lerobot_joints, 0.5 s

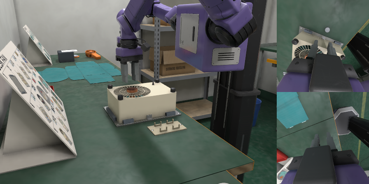R joints 137 70 45 137 71 95 -60, 355 -240 918, 0 0 -100, -100 -2 0, 26. L joints 137 18 48 120 -38 -63 23, 384 58 909, 0 1 -100, -91 -41 0, 34. Torso joints 694. Base. Camera 508 963 1163, -16 -93 -32, -98 17 -1
{"right_j1.pos": 137.2, "right_j2.pos": 70.0, "right_j3.pos": 44.9, "right_j4.pos": 137.1, "right_j5.pos": 71.3, "right_j6.pos": 95.4, "right_j7.pos": -60.0, "right_grip.pos": 28, "left_j1.pos": 137.1, "left_j2.pos": 17.9, "left_j3.pos": 47.8, "left_j4.pos": 119.6, "left_j5.pos": -37.9, "left_j6.pos": -62.9, "left_j7.pos": 23.3, "left_grip.pos": 37, "t1.pos": 693.8, "forward.pos": 0.0, "left.pos": 0.0, "turn_left.pos": 0.0}

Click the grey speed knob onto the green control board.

{"right_j1.pos": 137.3, "right_j2.pos": 70.0, "right_j3.pos": 44.9, "right_j4.pos": 137.2, "right_j5.pos": 71.4, "right_j6.pos": 95.5, "right_j7.pos": -60.1, "right_grip.pos": 28, "left_j1.pos": 127.9, "left_j2.pos": 11.1, "left_j3.pos": 48.5, "left_j4.pos": 115.6, "left_j5.pos": -46.8, "left_j6.pos": -57.4, "left_j7.pos": 18.2, "left_grip.pos": 37, "t1.pos": 693.2, "forward.pos": -0.1, "left.pos": 0.0, "turn_left.pos": 0.0}
